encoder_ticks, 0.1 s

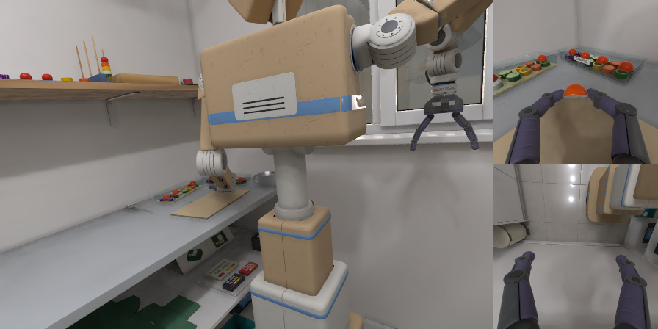R joints -31 129 13 138 -50 5 66, 248 -383 227, 0 0 -100, 0 100 0, 126, tips 0 -74 146, 0 74 147. L joints -27 -10 24 92 23 10 103, 247 541 42, 63 74 -24, 76 -65 0, 32, tips 0 25 146, 0 -24 147. Torso joints 657. Base. Camera -718 -367 381, 79 59 -18, 57 -81 -12
1692,3517,2198,3623,1478,2108,2798,126,0,-74,146,0,74,147,1739,1940,2316,3093,2309,2158,3220,32,0,25,146,0,-24,147,657,0,0,2048

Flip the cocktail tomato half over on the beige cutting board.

1692,3517,2198,3622,1478,2108,2798,126,0,-74,146,0,74,147,1741,1940,2316,3087,2309,2161,3220,17,0,21,145,0,-18,146,657,0,0,2048
